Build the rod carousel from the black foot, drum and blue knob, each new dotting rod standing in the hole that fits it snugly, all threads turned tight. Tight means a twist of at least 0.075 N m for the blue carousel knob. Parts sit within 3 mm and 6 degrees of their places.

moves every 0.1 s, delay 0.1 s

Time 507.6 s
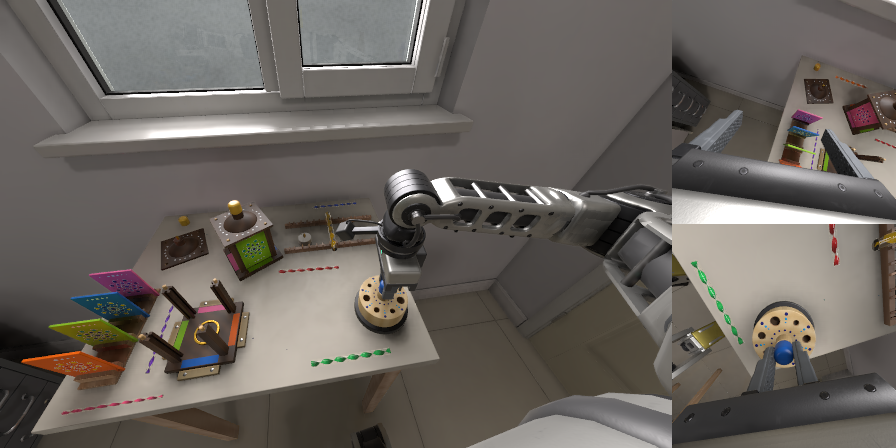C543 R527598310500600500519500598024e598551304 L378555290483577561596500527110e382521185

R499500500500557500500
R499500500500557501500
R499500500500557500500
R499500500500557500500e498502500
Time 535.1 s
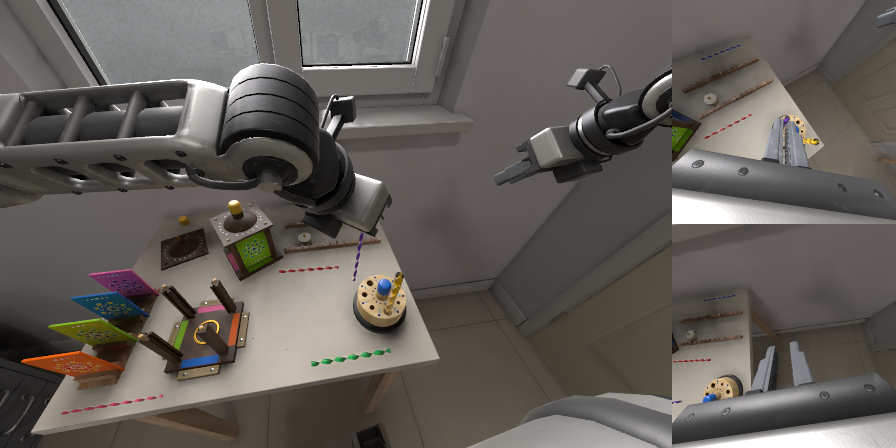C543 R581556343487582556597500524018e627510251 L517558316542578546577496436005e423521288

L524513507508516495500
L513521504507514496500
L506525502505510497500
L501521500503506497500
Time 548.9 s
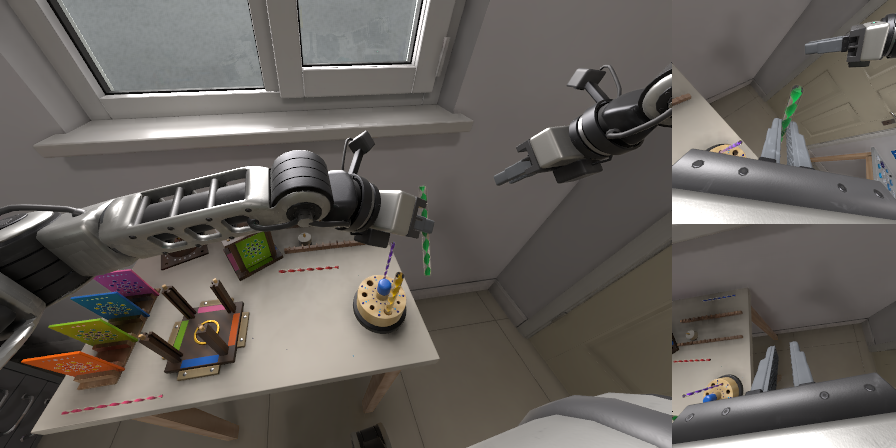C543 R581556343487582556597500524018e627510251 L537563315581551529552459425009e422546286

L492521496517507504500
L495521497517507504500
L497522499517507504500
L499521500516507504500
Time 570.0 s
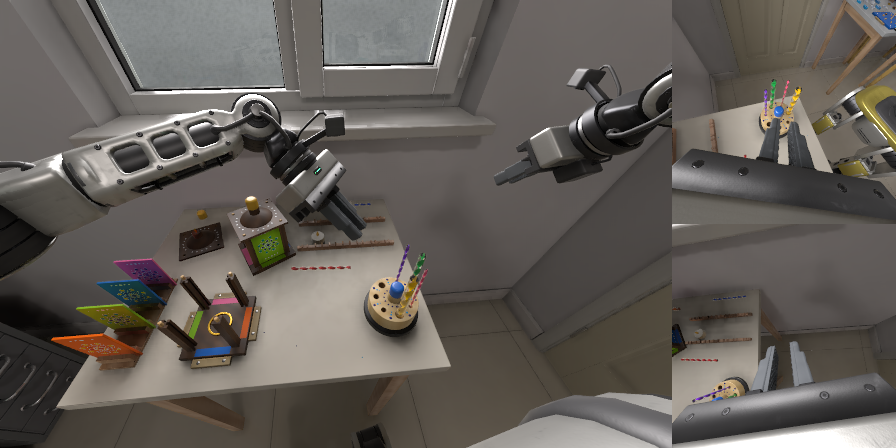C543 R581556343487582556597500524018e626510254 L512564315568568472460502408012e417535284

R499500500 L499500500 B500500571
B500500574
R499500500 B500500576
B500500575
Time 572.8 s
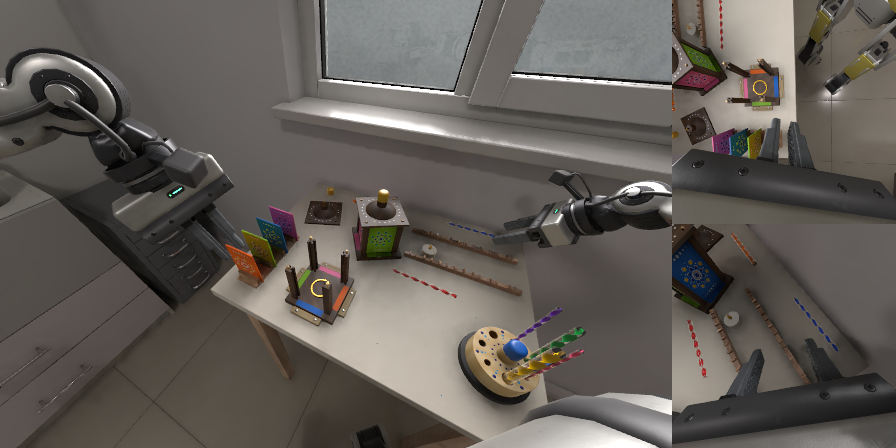C543 R603601350453575546568498573058e629527260 L454563303525597504431520431012e385522257

R500518528504484507500 L442497489510508515500
R499515528504485507500 L442496489510508515500
R500513526504487506500 L442496489510508515500
R500510521503490505500 L442496489510508515500
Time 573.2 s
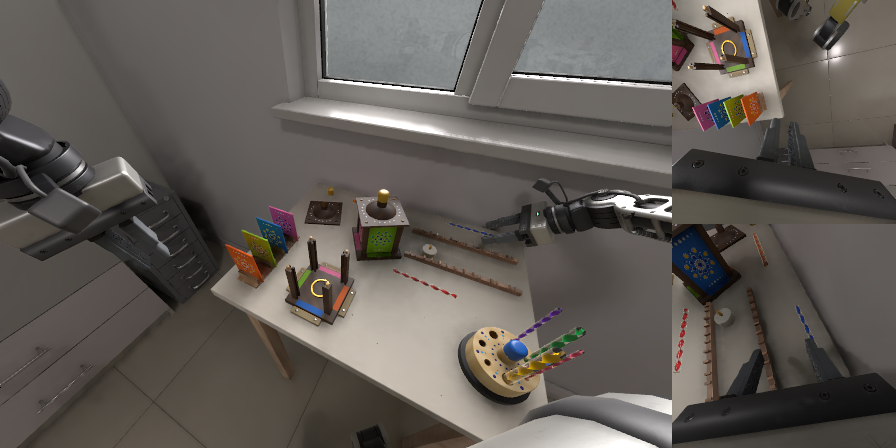C543 R602607360437568538552500585058e622539278 L432562299507599515421515441012e377522239

R501507515502493503500 L442496489510508515500
R501504508501496501500 L443495489510508515500
L443494489510508514500
R501500500 L445494490510508513500
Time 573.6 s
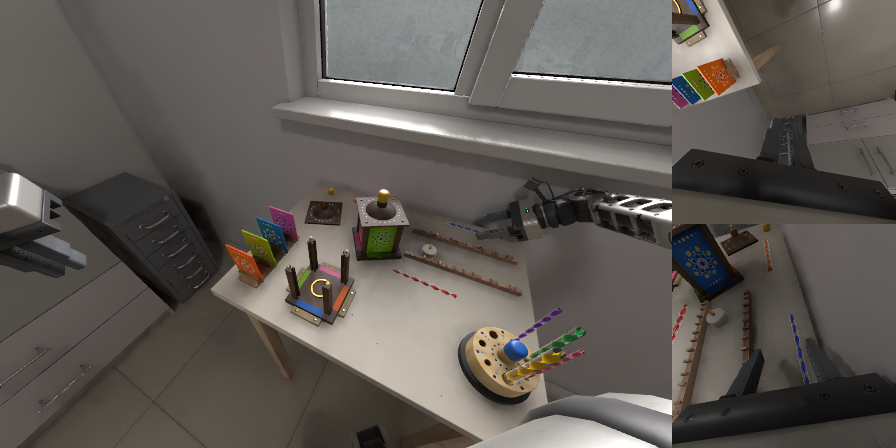C543 R602610365431564533544500590058e617544286 L408560294488595530412505452012e374526218

L447494491511509511500
L452494492511510508500
L458493493511510505500
L468494495509509502500e510509467
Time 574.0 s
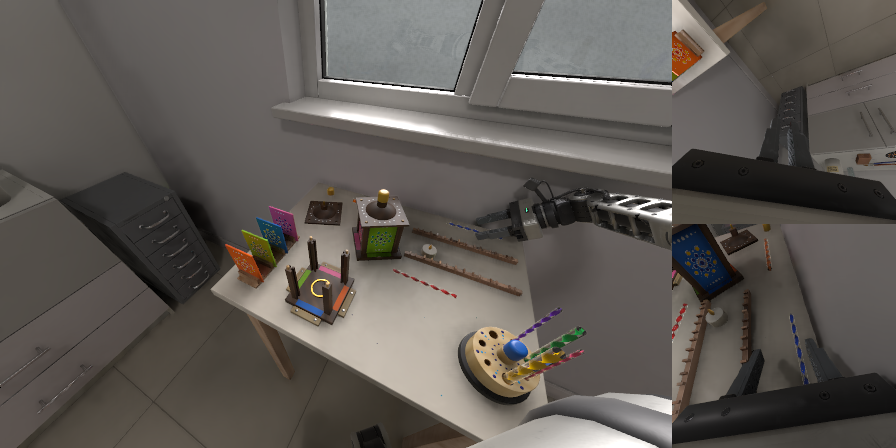C543 R602610365431564534544500590058e617544286 L386557291481586547406499465012e377530196

Re500499501 L478495497506508501500e507509479
L489497499
L497499500501501500500
L500501500500500500500
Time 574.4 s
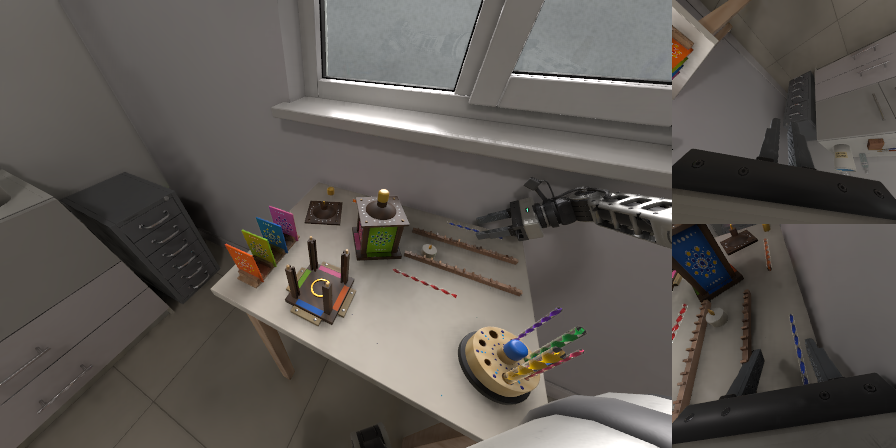C543 R602610365431565534544500590058e617544286 L378555289485582555404500473012e379532191

hold
L500500500
R501502500
R501505499
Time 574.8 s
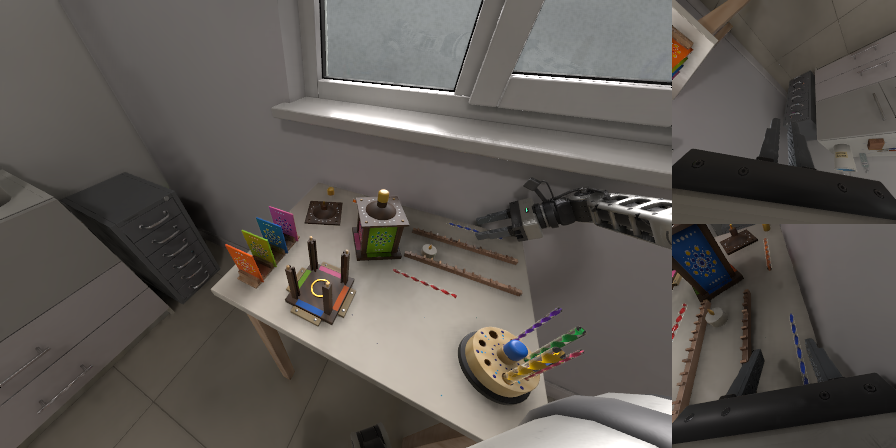C543 R603610365431565534544500590058e617544286 L378556289485582555404500473012e379532191

R501507499
R501508500
R501508500
R500507500
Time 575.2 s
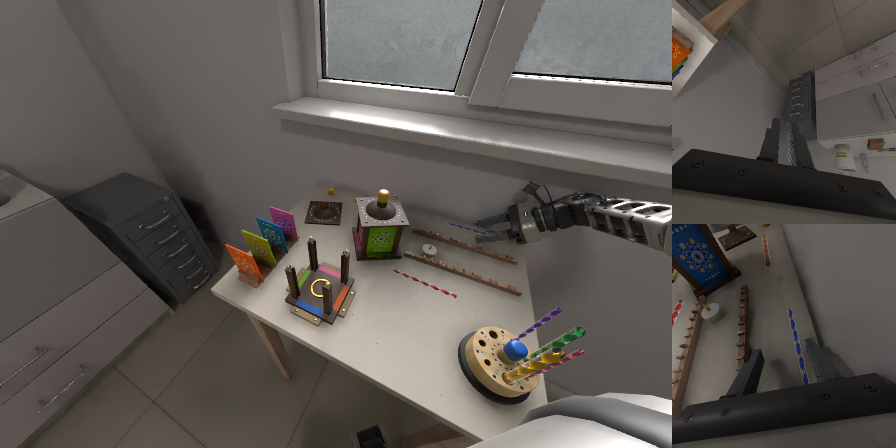C543 R603614365431565533544500590058e616546287 L378556289485582555404500473012e379532191

R500506500
R500505500
hold
R500502500500500500500
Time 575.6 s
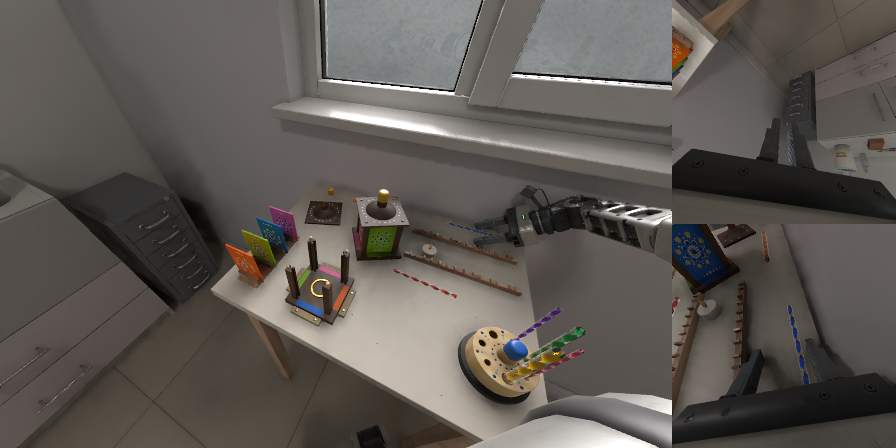C543 R603615365431564534544500590058e615547288 L378556289485582555404500473012e379532191

hold
R500502500500500500460
R500502500500500500460
R500502500500500499460
R500502500500500499481
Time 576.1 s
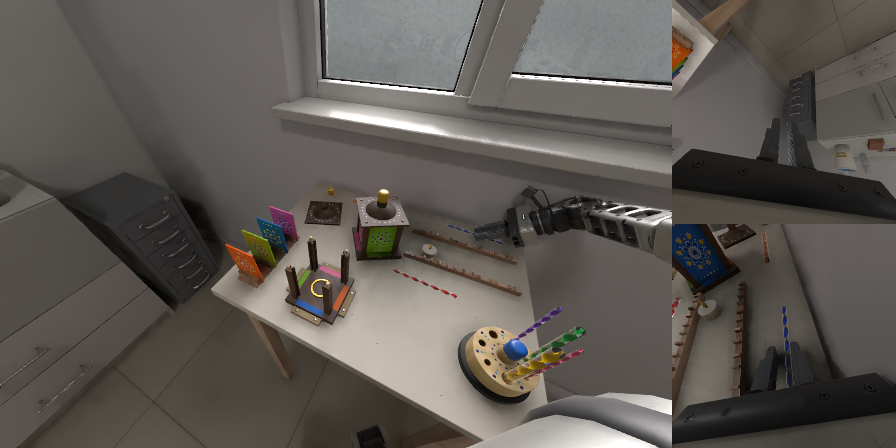C543 R603615365431564534544500590007e615547288 L378556289485582555404500473012e379532191

hold
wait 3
R494496501501500499500
R487489502502500499500
R478485504504500499500
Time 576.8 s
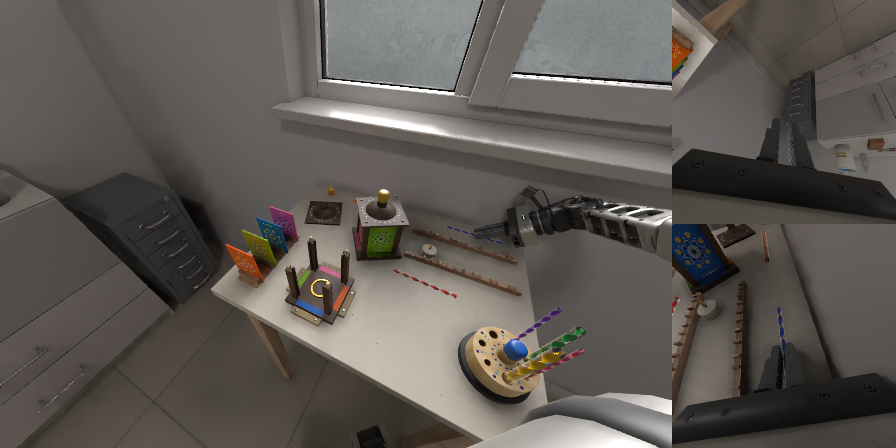C543 R601614365432564535544499590006e617545285 L378556289485582555404500473012e379532191

R469485504506500498500
R462487502506501497500
R460487499504502496500
R465485492499503496500
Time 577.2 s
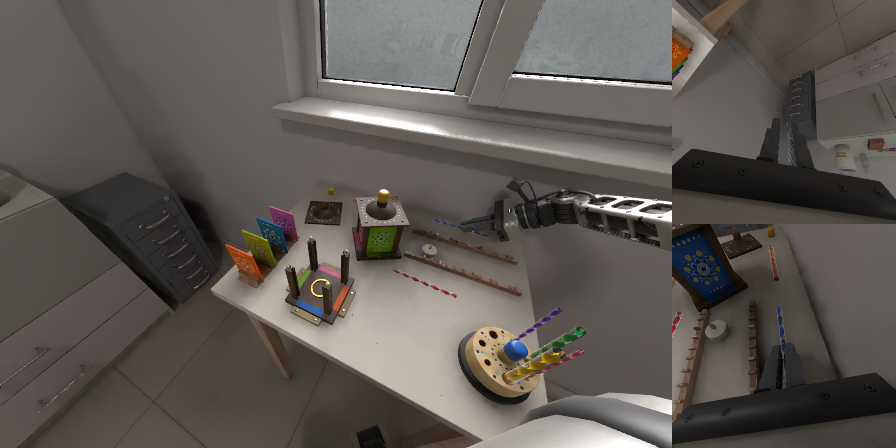C543 R588608366434564540545490589006e622539280 L378556289485582555404500473012e379532191

R473482484495504495500
R482479476490506494500
R487477471486507494500
R491476468484507493500
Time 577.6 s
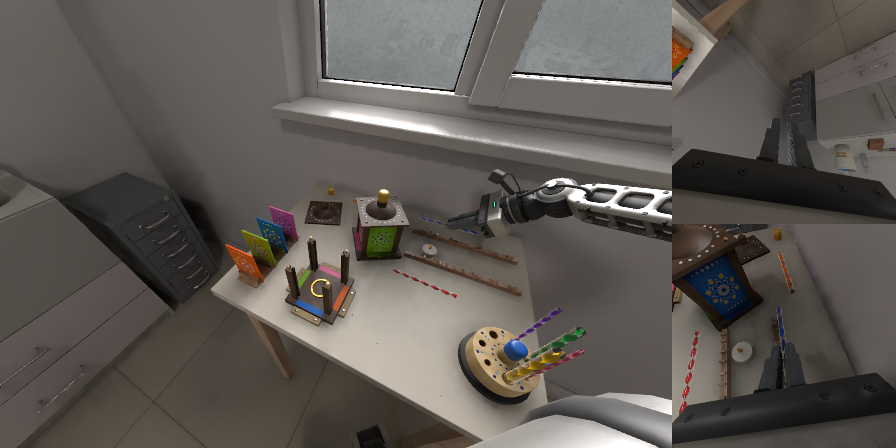C543 R577599357444575537552496586006e626533272 L378556289485582555404500473012e379532191

R492476468483507493500
R493476467483508493500
R493476467483508493500
R493475467483508493500
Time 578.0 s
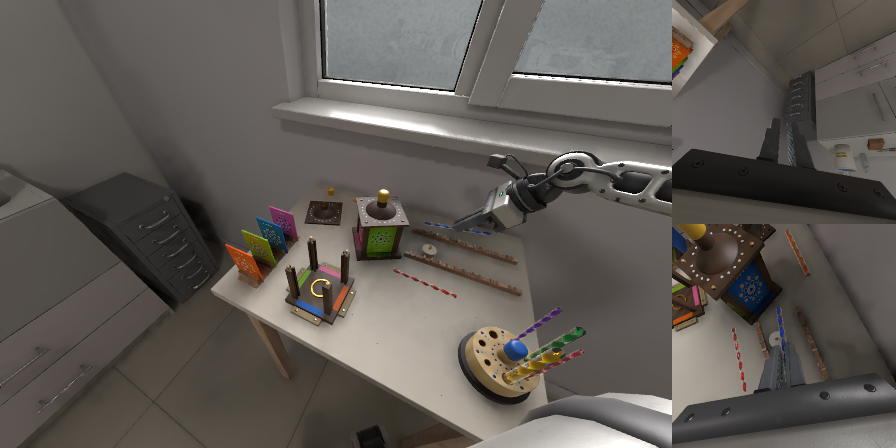C543 R573588343456587523561510579006e627530266 L378556289485582555404500473012e379532191

R492475467483507493500
R492475466483507493500
R493475466483507493500
R492474466483508493500
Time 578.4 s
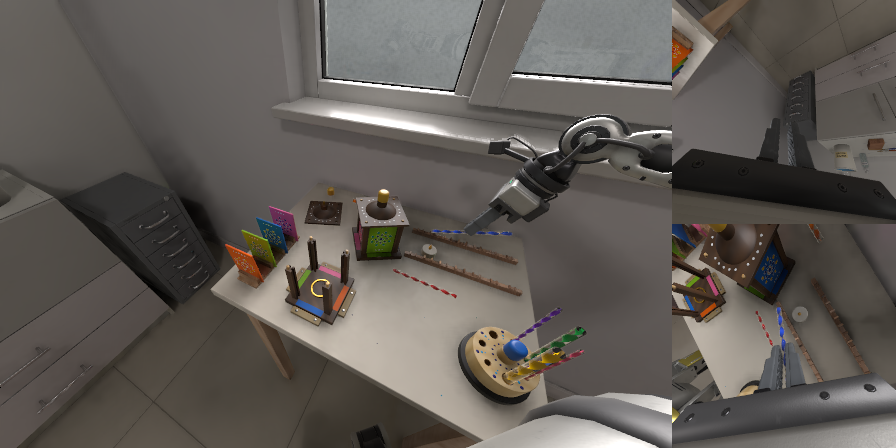C543 R571577329468595506571520568006e628529265 L378556289485582555404500473012e379532191

R491474465483508493500
R491476465483507493500
R492479466483507493500
R492486467484507492500
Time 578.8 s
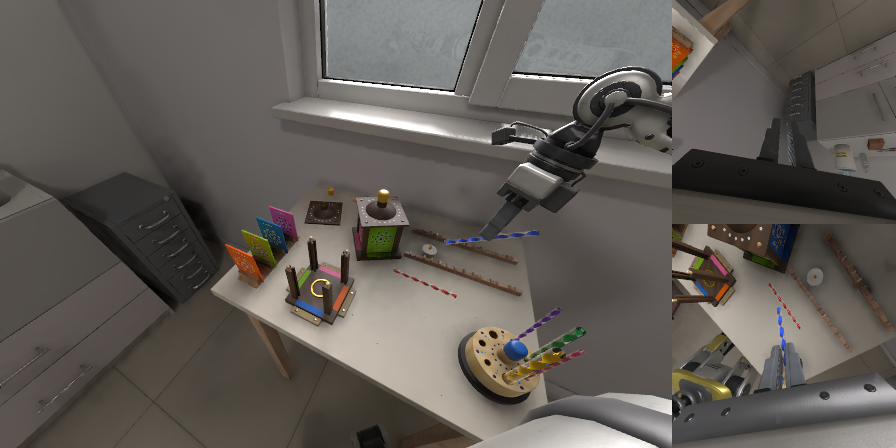C543 R568568316477597489580525555006e626529269 L378556289485582555404500473012e379532191

R493494468484508491500
R494503469485508490500
R496509469486508490500
R496513469486508489500
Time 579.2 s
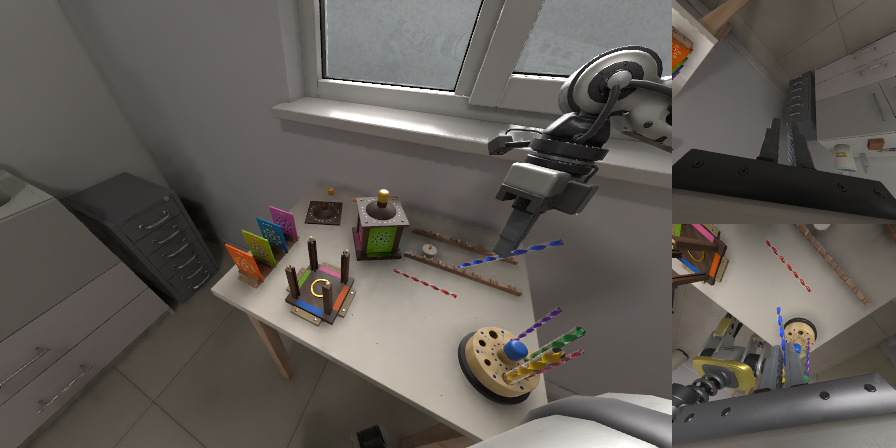C543 R565567303489595470589523540006e625530273 L378556289485582555404500473012e379532191

R497514470487509489500
R498514473487509489500
R499515474487508489500
R500516477487508489500
